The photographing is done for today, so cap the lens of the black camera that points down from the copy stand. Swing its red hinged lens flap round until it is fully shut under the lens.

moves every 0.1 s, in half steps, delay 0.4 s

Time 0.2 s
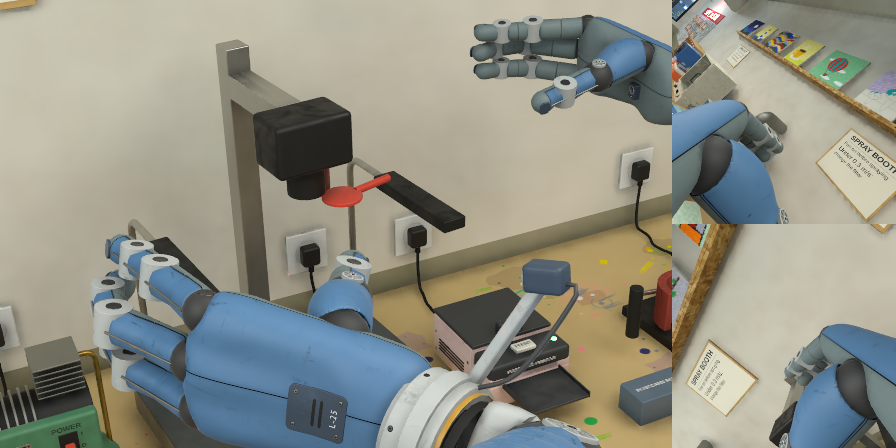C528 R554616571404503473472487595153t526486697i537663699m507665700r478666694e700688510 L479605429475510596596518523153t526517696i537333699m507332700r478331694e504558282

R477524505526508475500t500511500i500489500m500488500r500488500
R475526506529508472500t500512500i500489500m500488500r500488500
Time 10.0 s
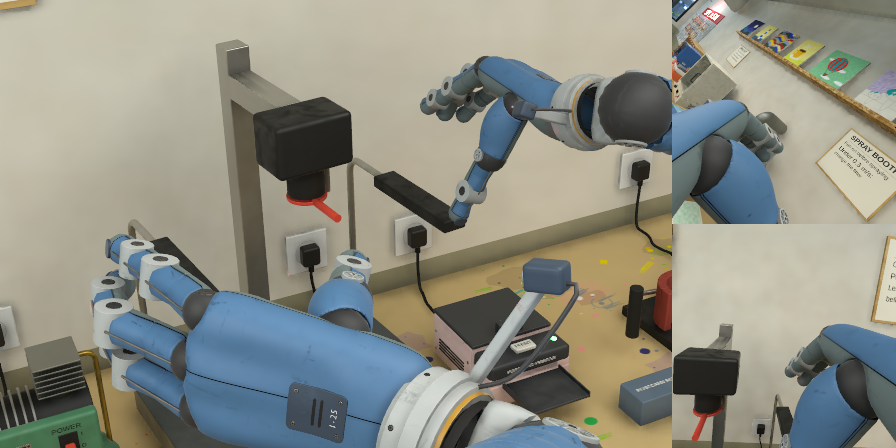C528 R533646573446578533490455589153t526483696i537667698m507667700r478669694e675647540 L479605429475510596596518523153t526517696i537333699m507332700r478331694e504558282

hold
hold
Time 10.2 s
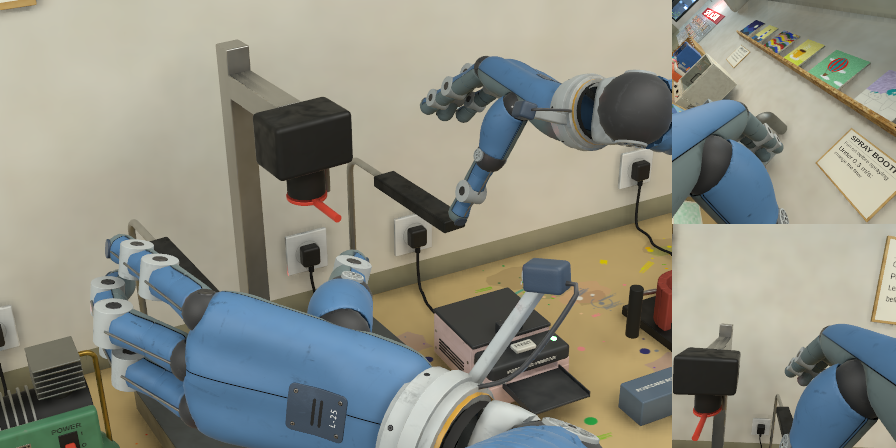C528 R533646573446578533490455589153t526483696i537667698m507667700r478669694e675647540 L479605429475510596596518523153t526517696i537333699m507332700r478331694e504558282

hold
hold
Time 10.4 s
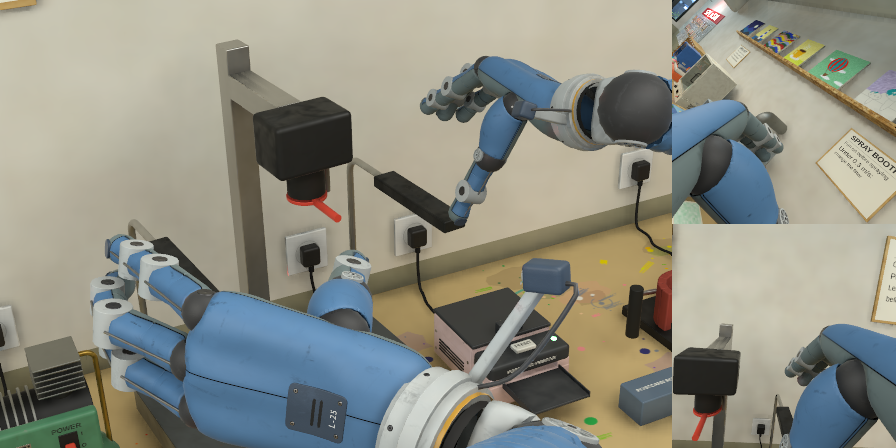C528 R533646573446578533490455589153t526483696i537667698m507667700r478669694e675647540 L479605428475510596596518523153t526517696i537333699m507332700r478331694e504558282

hold
hold
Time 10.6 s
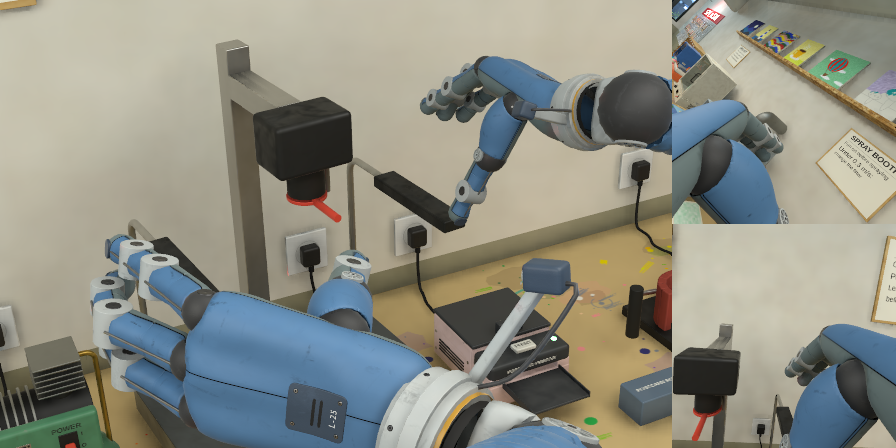C528 R533646573446578533490455589153t526483696i537667698m507667700r478669694e675647540 L479605428475510596596518523153t526517696i537333699m507332700r478331694e504558282

done
